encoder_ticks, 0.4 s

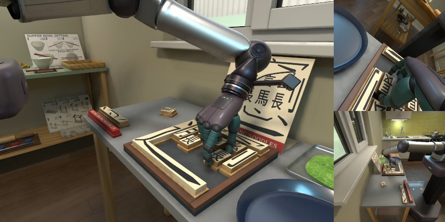R joints -6 84 -60 67 -138 -89 -49, 475 -241 36, 0 0 -100, -100 0 0, 35, tips 17 12 124, 16 81 126, 6 45 63, -10 43 56, -22 42 51. Torso joints 677. Base. Camera 146 -486 288, 56 75 -35, 80 -60 -1
1978,3004,1361,2815,478,1040,1492,35,17,12,124,16,81,126,6,45,63,-10,43,56,-22,42,51,677,0,0,2048

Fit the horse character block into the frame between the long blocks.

1958,2967,1350,2823,479,988,1535,41,16,8,124,16,85,126,7,43,71,-10,42,60,-22,41,55,677,0,0,2048
